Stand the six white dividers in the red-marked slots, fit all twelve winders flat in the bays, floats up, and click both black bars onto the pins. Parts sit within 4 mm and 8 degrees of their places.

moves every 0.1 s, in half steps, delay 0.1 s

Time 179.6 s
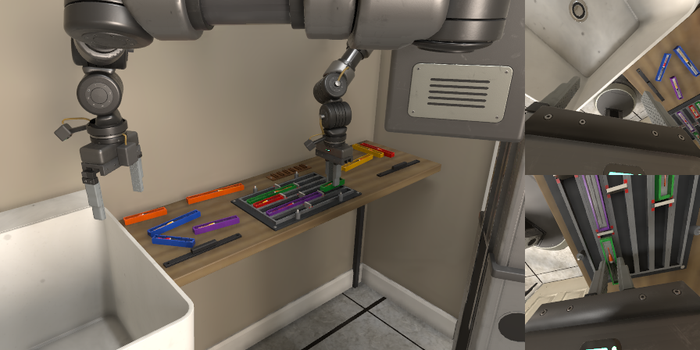C525 R551643550502600501439500579017e581531583 L429597433500600500532500595110e456504383

R500508498e489500499
R500510498
R498510499
R500510500499500502500
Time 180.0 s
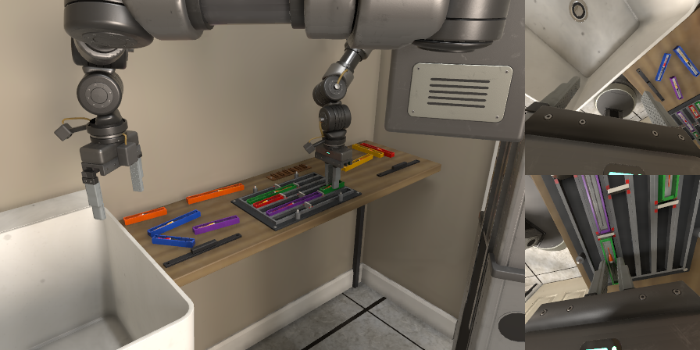C525 R550645549502600501439500579017e579532582 L430596433500600500532500595110e456504383

R500508500
R502506501499500502500
hold
hold
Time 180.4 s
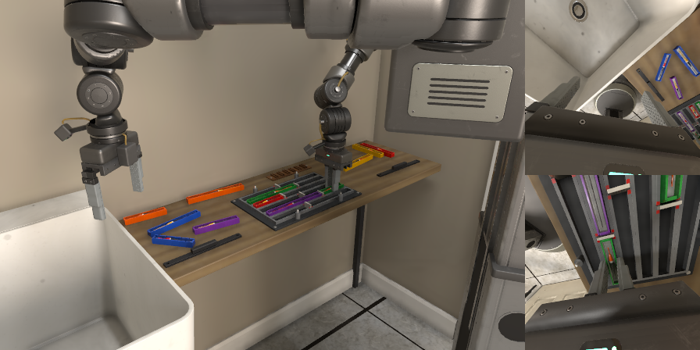C525 R550647549500600501439500579017e579532582 L430596433500600500533500595110e456504383

hold
R500500498500500500510
R500500498500500500504
hold
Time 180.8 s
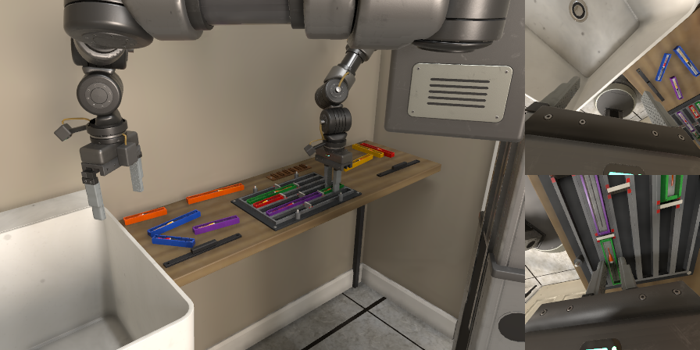C525 R550647549500600500439500579027e580532582 L429597433500600500533500595110e456504383

hold
hold
hold
R500496500
R500480502
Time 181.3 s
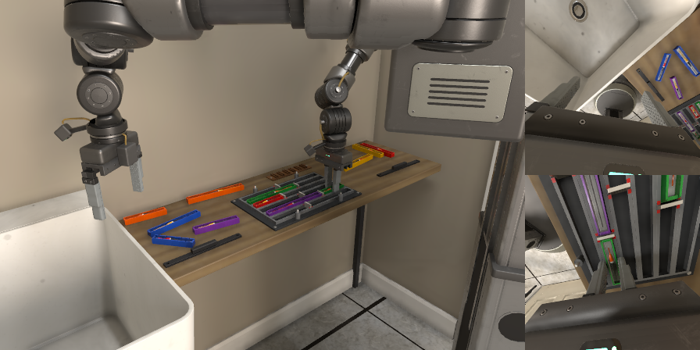C525 R550647549500600500439500579021e580532582 L429597433500600500533500595110e456504383

R504462509
R516464533500498500500
R531476558500496500504
R542488580500496500500
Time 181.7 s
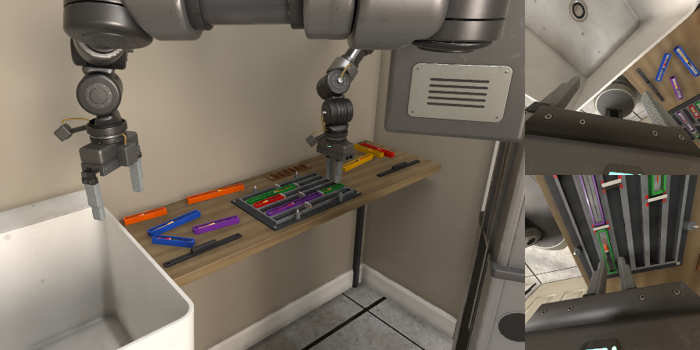C525 R553641554500600500438500578021e584528584 L429597433500600500533500595110e456504383

R546496594500496500505
R549500597500494500500
R546500596500494500500
R549498597500494500500
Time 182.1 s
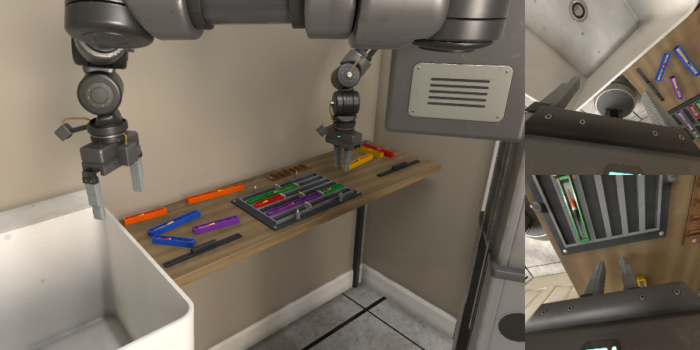C525 R562640574500600500435500576026e597521586 L430596433500600500533500595110e456504383

R548498595500494500504
R548500593500494500500
R545500590500494500500
R536506571
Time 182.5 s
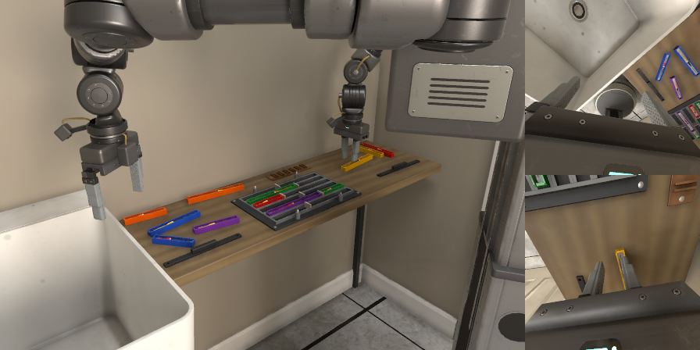C525 R574640597500600499431500573030e606518585 L430596433500600500532500595110e456504383

R522512548502498500500
R511516526
R505518511
R502512501500500500500
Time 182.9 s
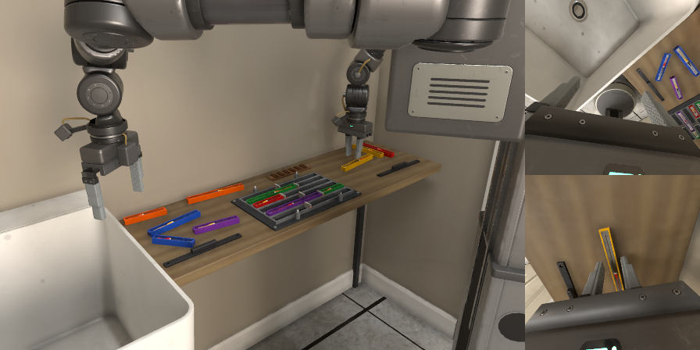C525 R577642604500600500431500572030e605519585 L429596433500600500533500595110e456504383

hold
hold
R501510498
R501520498e485508499
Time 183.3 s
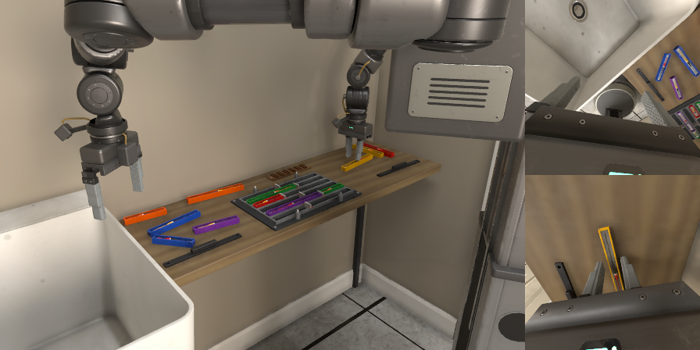C525 R577644604500600500431500572030e604520585 L430596433500600500533500595110e456504383

R501524498e480514501
R500520500
R500512500
R502504500
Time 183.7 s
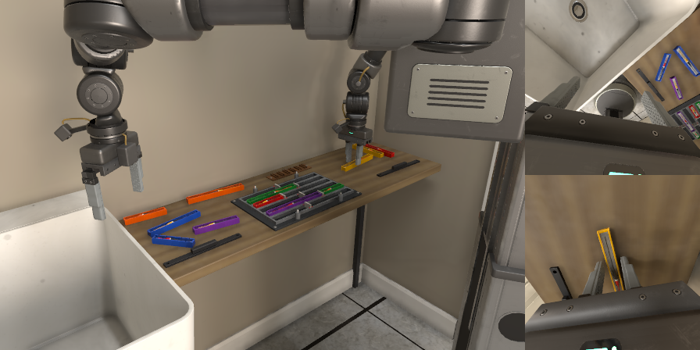C525 R577648603500600500431500572030e601523585 L429597433500600500533500595110e456504383

hold
hold
R500500500500500500483
hold
hold
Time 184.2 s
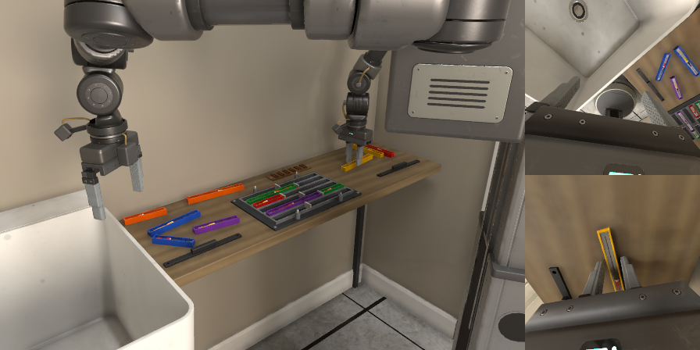C525 R577649603500600500431500572030e600523585 L429596433500600500533500595110e456504383

hold
hold
R500498500500500500493
hold
hold
R500500498
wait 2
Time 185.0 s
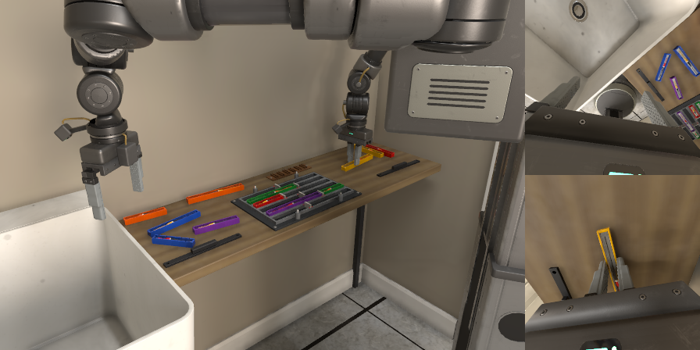C525 R577649603500600500431500572017e600523585 L430596433500600500533500595110e456504383

R500478500
R500456498
R494448485
R484454467500502500500
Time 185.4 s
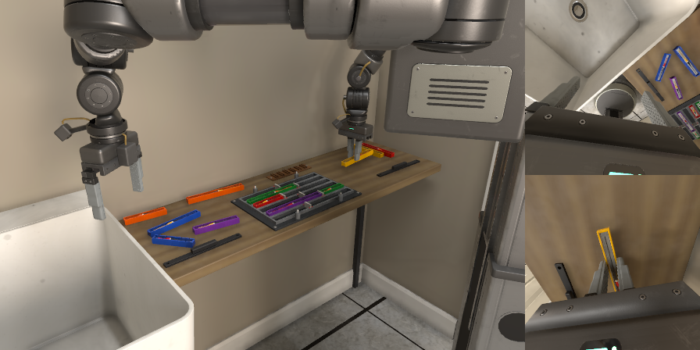C525 R577643603500600500431500572017e603520585 L429597433500600500533500595110e456504383

R469472440500504500500
R457490416500504500500
R449498403500504500500
R449500401500504498500
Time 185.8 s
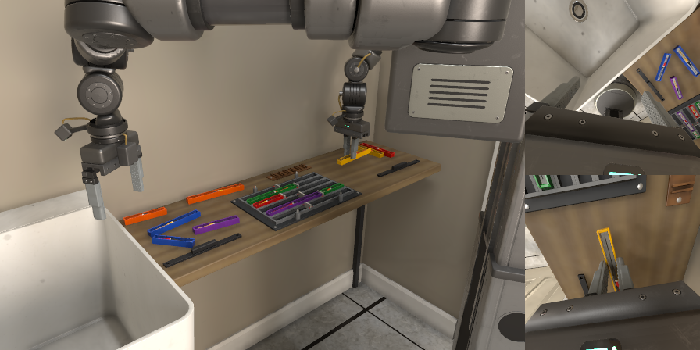C525 R568638586500600500433500574017e605517586 L430597433500600500532500595110e456504383

R449500401500504498500
R449500399500504500500e445520501
R451500401500504500500
R449500401500506500500
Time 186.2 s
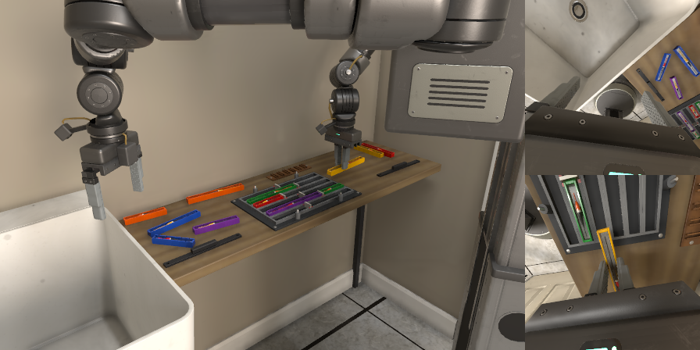C525 R559638567500600501435500576017e597521586 L430596433500600500533500595110e456504383

R450500399500506498500
R451500401
R452500407500504498500
R456500414e409532473
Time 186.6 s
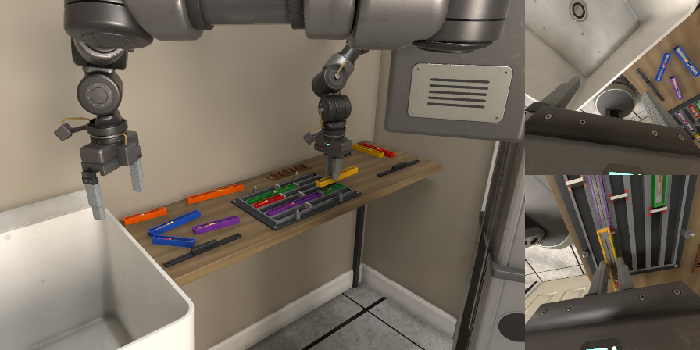C525 R548638546501600501437500578017e581528584 L429597433500600500533500595110e456504383

R468506436502502500500e428526476
R480514460502502500500e454524480
R491518480e478520487
R499518494e492512494
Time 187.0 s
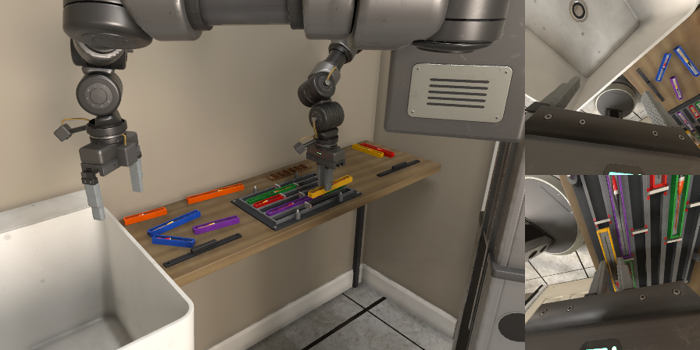C525 R542640534502600502439500579017e566534579 L429597433500600500533500595110e456504383

R500514500e500506498
R500508500e500502500
hold
hold
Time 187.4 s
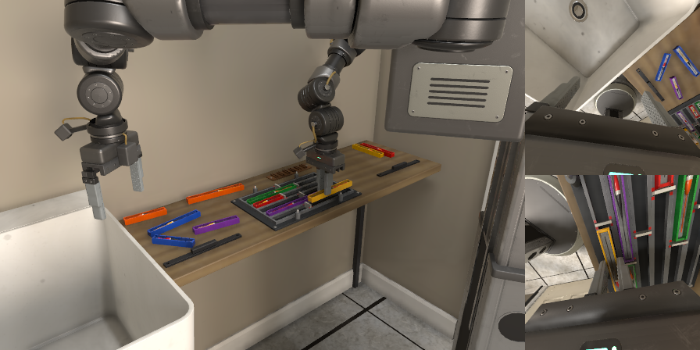C525 R542642533502600501439500579017e565536578 L430596433500600500533500595110e456504383

hold
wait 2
R500502498
R498506499
R498510499
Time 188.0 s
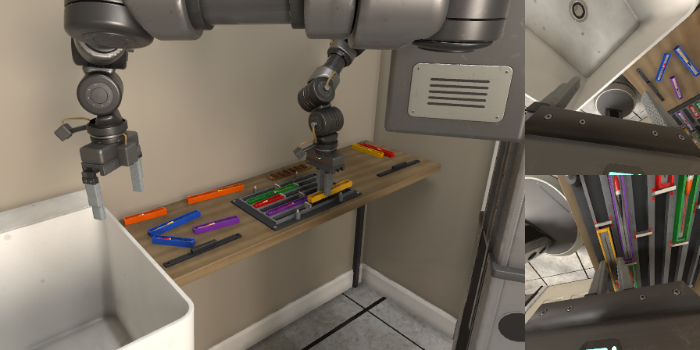C525 R542643533502600501439500579017e565536578 L430596433500600500532500595110e456504383

R498510499
R498510499
R500512498
R500512498499500502500
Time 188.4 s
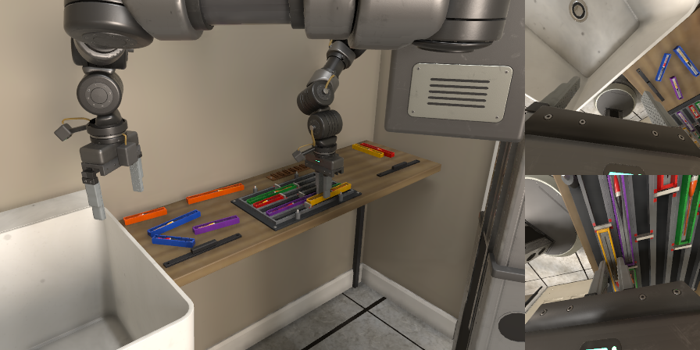C525 R542645533502600501439500579017e564537577 L429596433500600500532500595110e456504383

R500510500497500505500
R500506502
hold
hold
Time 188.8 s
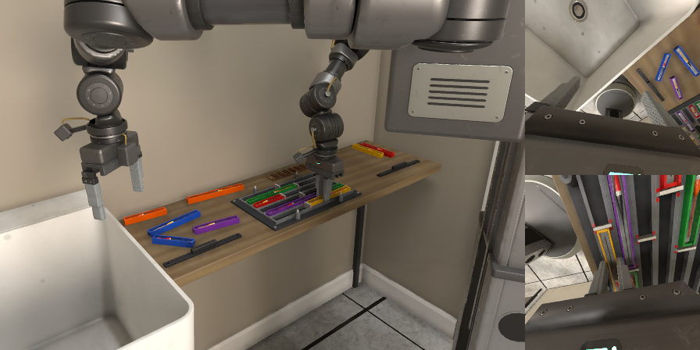C525 R542647533500600500439500579017e566539577 L430596433500600500533500595110e456504383

R500500500
hold
R500500500500500500510
R502500500500500500504
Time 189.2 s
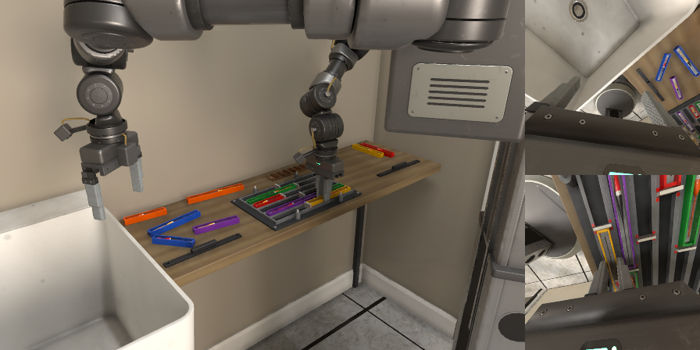C525 R542647533500600500439500579017e566539577 L429597433500600500533500595110e456504383

hold
R499500502
hold
hold
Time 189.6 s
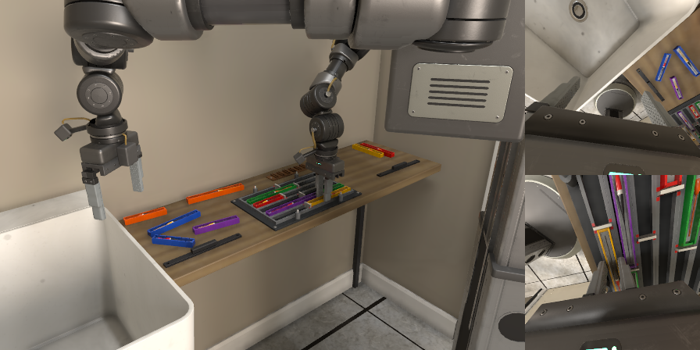C525 R542647533500600500439500579021e566539577 L430596433500600500533500595110e456504383

R500490498
R500472498
R484462494500502500500
R459468483
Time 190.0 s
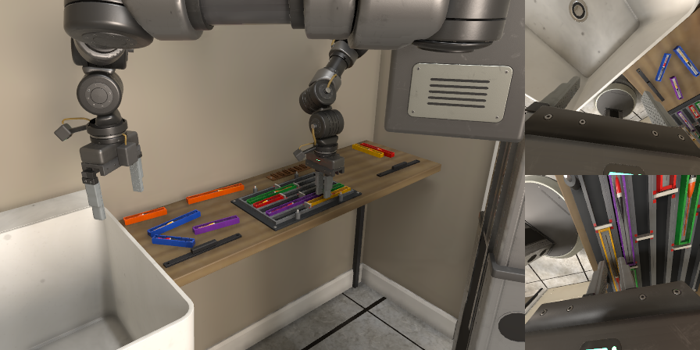C525 R541643533500600500439500579021e566537577 L430596433500600500533500595110e456504383

R433480471500504500503
R415492463500506500500
R406498461
R406498461500504500500
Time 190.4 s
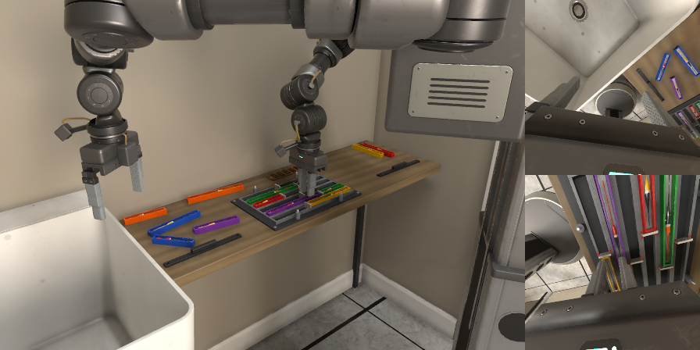C525 R526640527500600500442500581024e555537573 L429597433500600500532500595110e456504383

R408498461500506500500
R406500459500506500500e420500443
R404500460500506500503
R406498459500506500500
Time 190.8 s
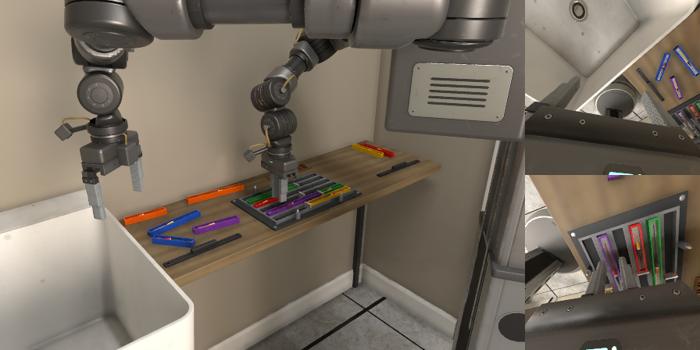C525 R503640517500600500445500584027e534538559 L430596433500600500533500595110e456504383

R406498461500506500500
R406498459
R406500461500504502500
R406500459500506502500
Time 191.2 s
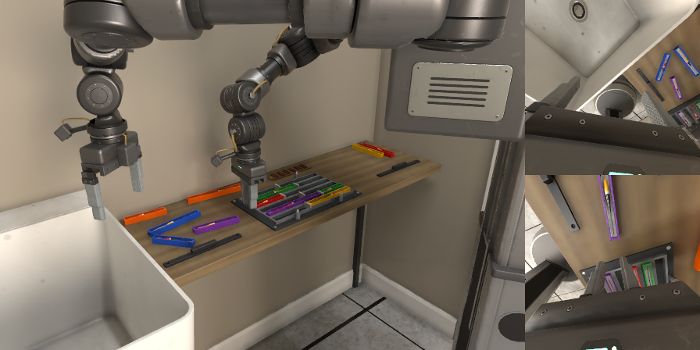C525 R486639509500600500448501585027e524538549 L429597433500600500532500595110e456504383

R408498461500506500504
R410498462500504500500
R424502469500504502500
R448510480502504501500
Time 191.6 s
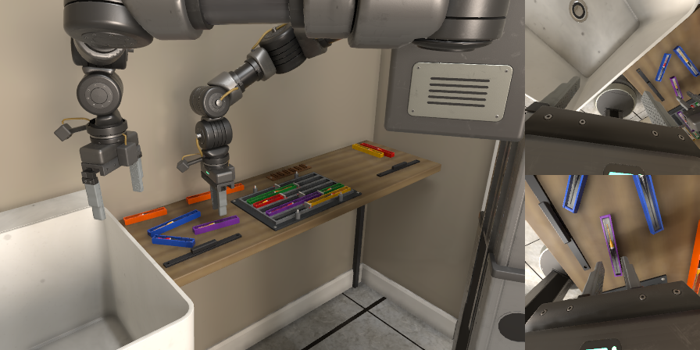C525 R465640500501600499452501588031e510538525 L429597433500600500533500595110e456504383

R469516489
R484518496
R494516499
hold
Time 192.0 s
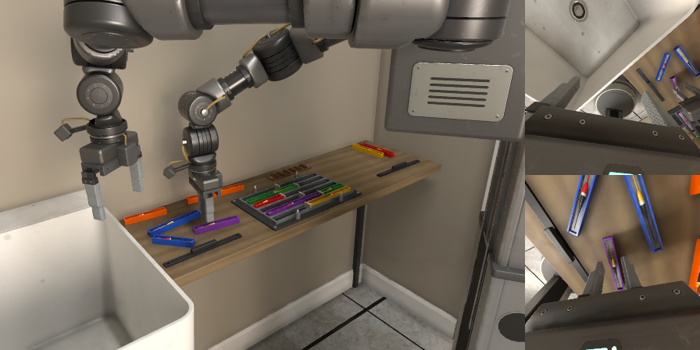C525 R460643499500600500453500588031e508540517 L429596433500600500533500595110e456504383

hold
hold
R500510500
R500520500
R501524498
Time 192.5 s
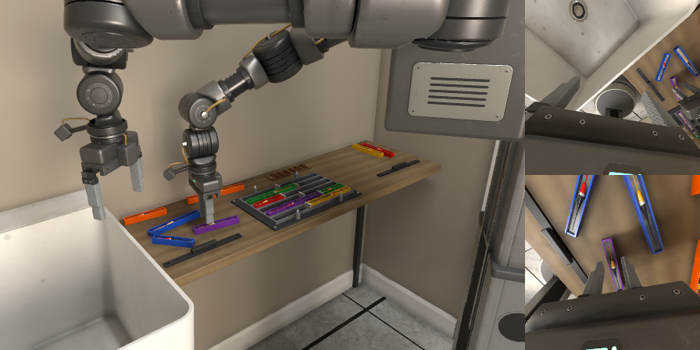C525 R460645499500600500453500588031e508542514 L430596433500600500533500595110e456504383

R500518500
R500512500
R500506500
hold
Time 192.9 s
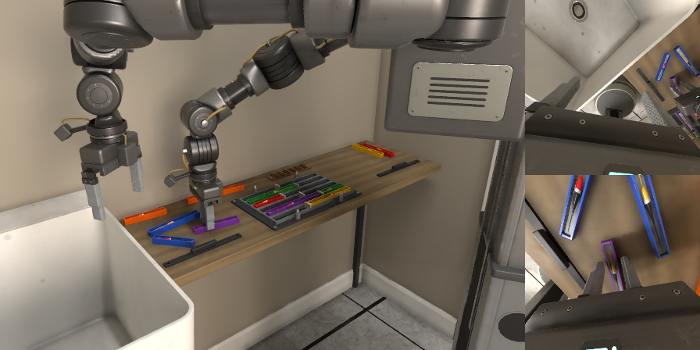C525 R460648498500600500453500588031e509544512 L429597433500600500533500595110e456504383

hold
R500500500500500500482
hold
hold
hold
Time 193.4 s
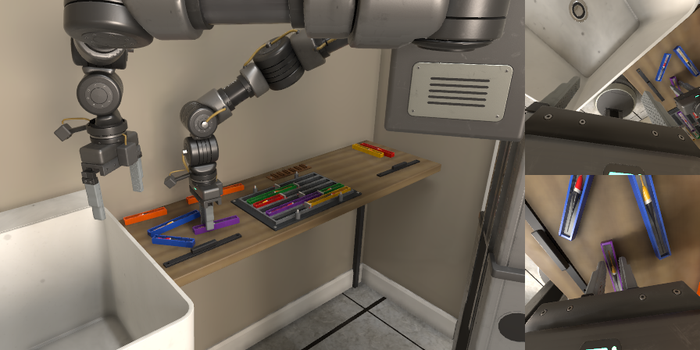C525 R460649498500600500453500588018e509544512 L429597433500600500533500595110e456504383

R500500502500500500493
hold
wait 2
R500478500
R502458501
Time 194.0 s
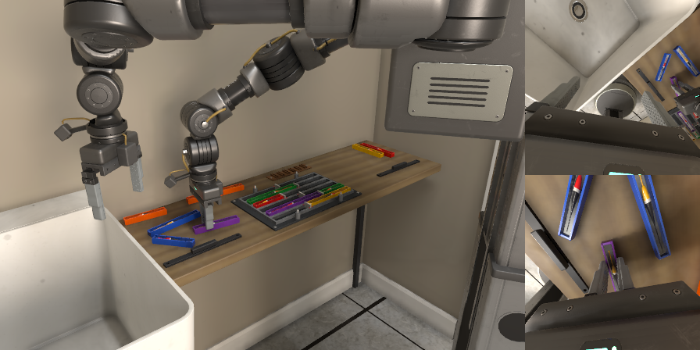C525 R460648499500600500453500588017e509544512 L429597433500600500533500595110e456504383

R509448510
R518454524500498500500
R537470551500494498500
R553488572500492498500
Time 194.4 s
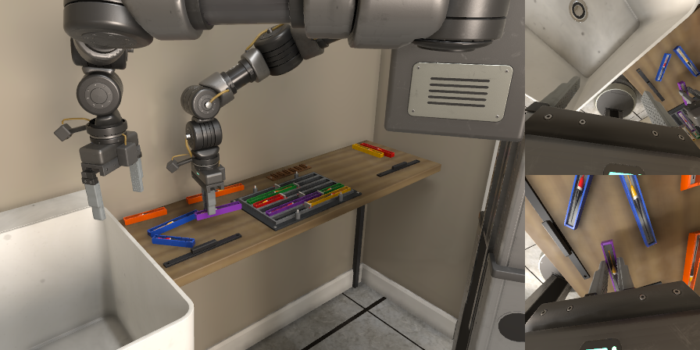C525 R463638502500600501451499587017e509538523 L429597433500600500533500595110e456504383

R562498584500490498500
R563500588500490498500
R563500588500490498500
R560500586502490500500
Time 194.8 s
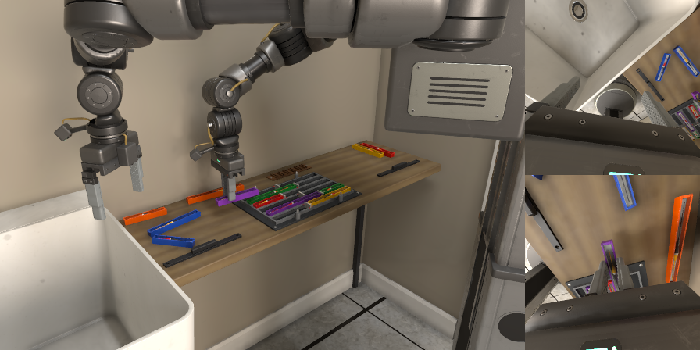C525 R476638520501600501445500584017e518535543 L429597433500600500533500595110e456504383

R557500581502490500500
R553500572500492498500
R540508552500494498500
R524516531
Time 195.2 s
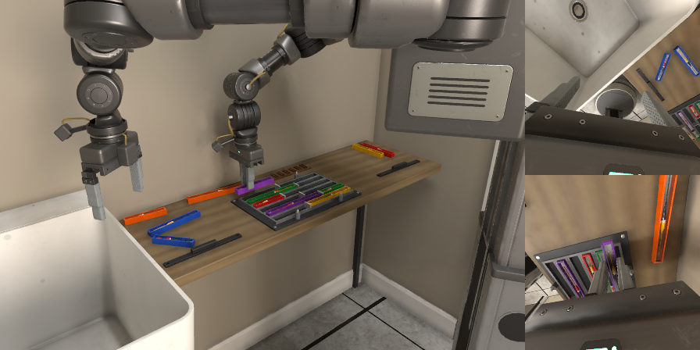C525 R487638537501600501440500580017e529533558 L430596433500600500532500595110e456504383

R510518516
R503516505
R500512500
R500508500
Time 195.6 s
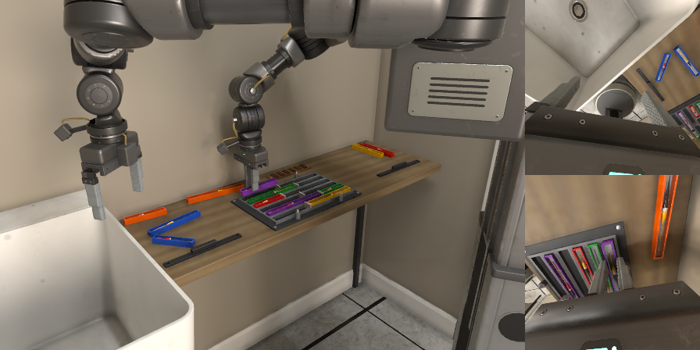C525 R489642540502600501439500580017e532534559 L429597433500600500532500595110e456504383

hold
hold
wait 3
R502502501500498500500
R504504501
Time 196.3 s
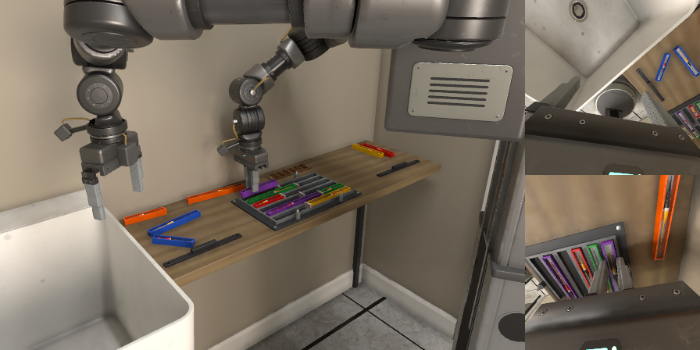C525 R489642540502600501439500580017e532535559 L429597433500600500533500595110e456504383

R505508503
R505508503
R502508501
R502508501
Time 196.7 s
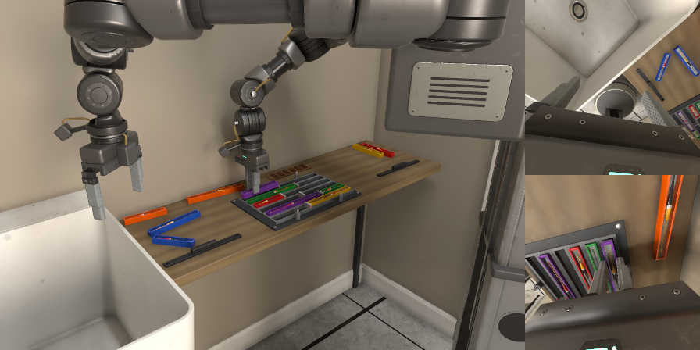C525 R490644540502600501439500579017e532536559 L429596433500600500533500595110e456504383

R500510500
R500510500
R500510500
R500510500499500502500
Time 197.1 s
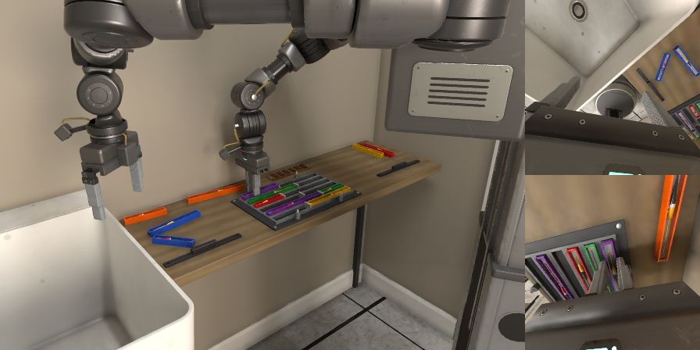C525 R490646541502600501439500579017e532537558 L429597433500600500533500595110e456504383

R500508500
R502502500499500502500
hold
hold
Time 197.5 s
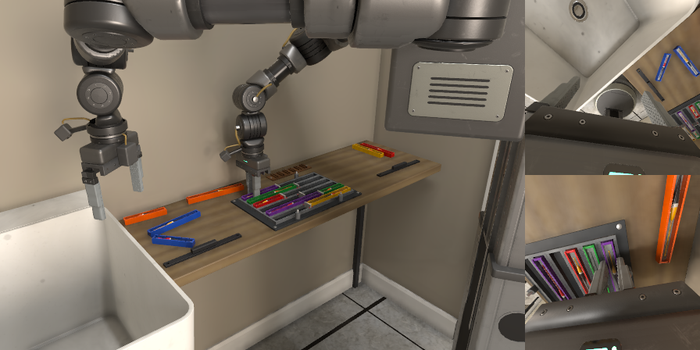C525 R490647541500600500439500579017e533538559 L430596433500600500533500595110e456504383

hold
R498500500500500500510
R500500500500500500504
hold
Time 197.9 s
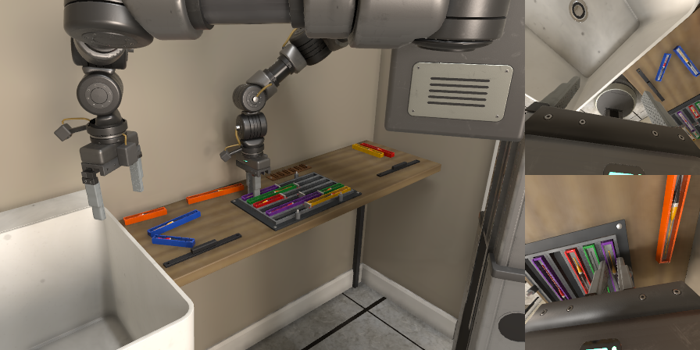C525 R490647541501600500439500579017e533538559 L430596433500600500532500595110e456504383

hold
R498490500
R496470499
R480460501503502503500
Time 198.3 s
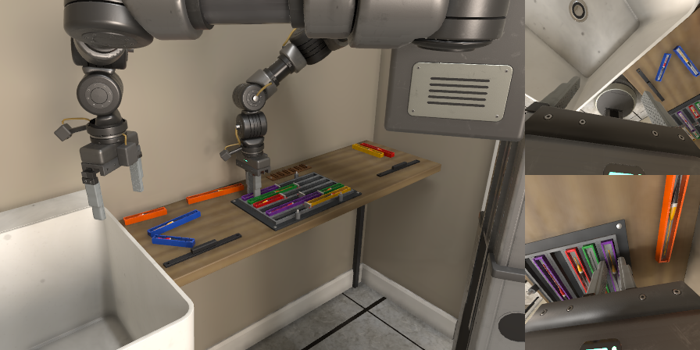C525 R490646541500600500439500579021e533538559 L429597433500600500533500595110e456504383

R451466502510504506500
R420476503517508510506
R400486504519510512500
R394492503520510514509
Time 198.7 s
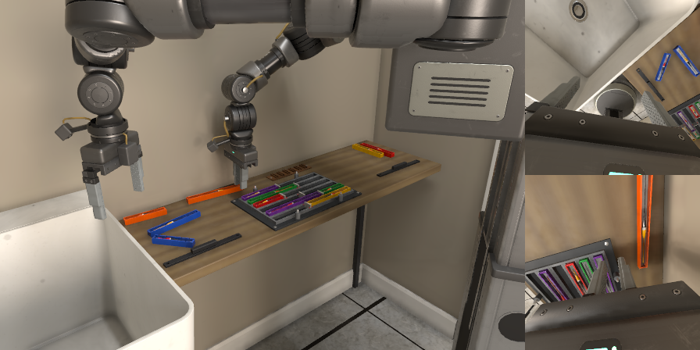C525 R478639541495599509442490581021e528534556 L430596433500600500533500595110e456504383

R396494505520510516500
R411496505520510514500
R435504506515508509500
R460514506508504506500
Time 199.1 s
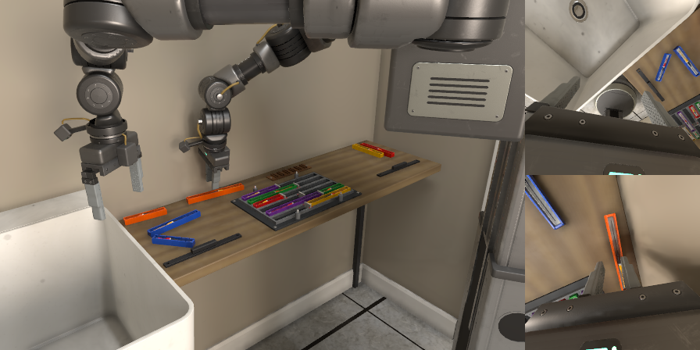C525 R457638542487597523450474583030e516536540 L429597433500600500533500595110e456504383

R479518507
R493516506
R499508502
hold
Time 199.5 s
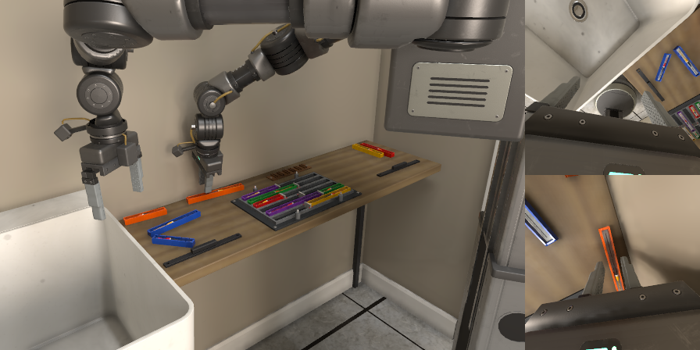C525 R453642543485596525451471583030e513539532 L429597433500600500533500595110e456504383

hold
R499512502
R497524503
R497526503502498500500
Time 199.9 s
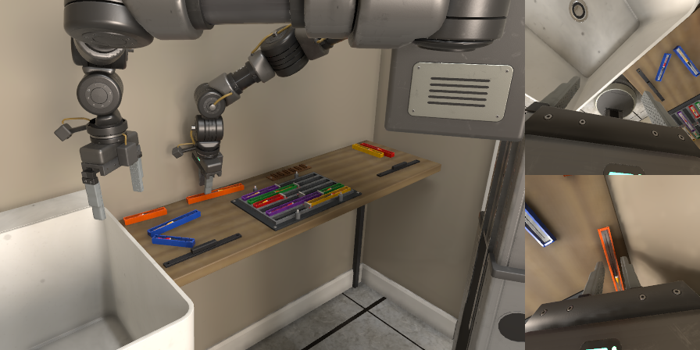C525 R453643544485596525451471583030e513540531 L430596433500600500532500595110e456504383

R497518503
R497516503
R499516504
R499510502
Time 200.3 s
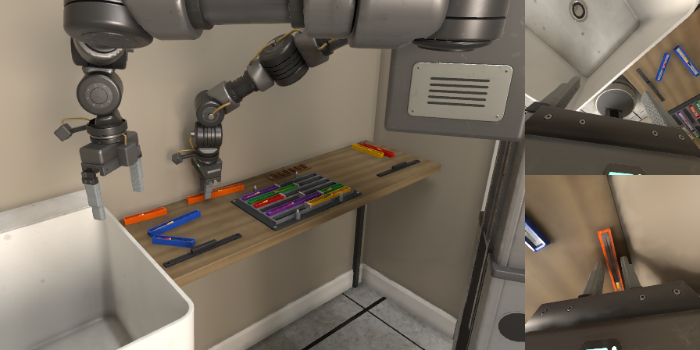C525 R452648544485596525451471582030e512545524 L429597433500600500532500595110e456504383

R499502502
hold
hold
R500500500500500500483
hold
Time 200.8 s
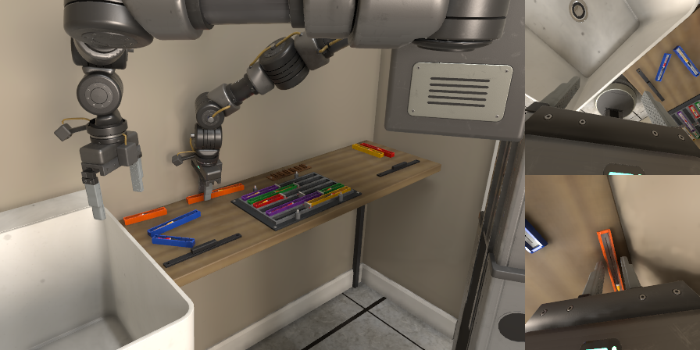C525 R452648545485596525451471582030e512546522 L429597433500600500533500595110e456504383

hold
hold
hold
R502500500500500500492
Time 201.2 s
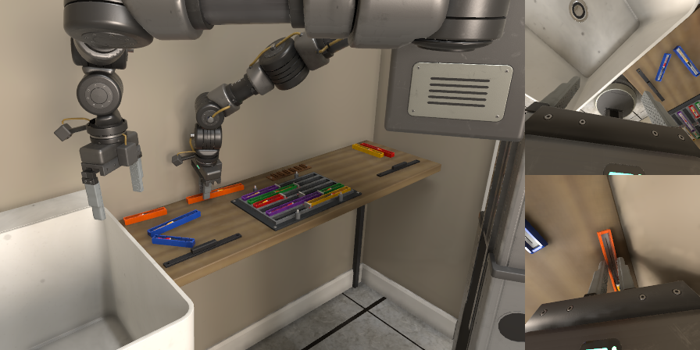C525 R452648544485596525451471582018e512546521 L429597433500600500533500595110e456504383

hold
hold
R500500500
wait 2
R503482495
